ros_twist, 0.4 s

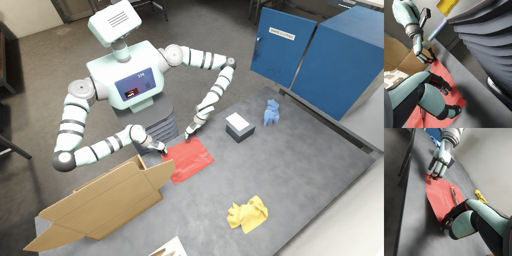R 325 -47 43, 0 0 -100, 71 70 0, 0, tips 13 36 103, 18 47 104, 3 48 104. L 322 147 27, 0 0 -100, -8 100 0, 34, tips 13 -16 104, 18 -63 105, 3 -63 105. Base. Camera 884 -138 925, -54 28 -79, 54 84 -7

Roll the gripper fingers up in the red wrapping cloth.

right_twist: {linear: {x: 0.000, y: 0.000, z: 0.000}, angular: {x: 0.00, y: 0.00, z: 0.00}}
right_gripper: {position: 0.000}
right_thumb: {thumb_x: 0.000, thumb_y: 0.000, thumb_z: 0.000}
right_index: {index_x: 0.000, index_y: 0.000, index_z: 0.000}
right_middle: {middle_x: 0.000, middle_y: 0.000, middle_z: 0.000}
left_twist: {linear: {x: 0.000, y: -0.001, z: -0.034}, angular: {x: 0.00, y: 0.00, z: 0.00}}
left_gripper: {position: 0.037}
left_thumb: {thumb_x: 0.000, thumb_y: 0.000, thumb_z: 0.000}
left_index: {index_x: 0.000, index_y: 0.000, index_z: 0.000}
left_middle: {middle_x: 0.000, middle_y: 0.000, middle_z: 0.000}
cmd_vel: {linear: {x: 0.000, y: 0.000}, angular: {z: 0.000}}
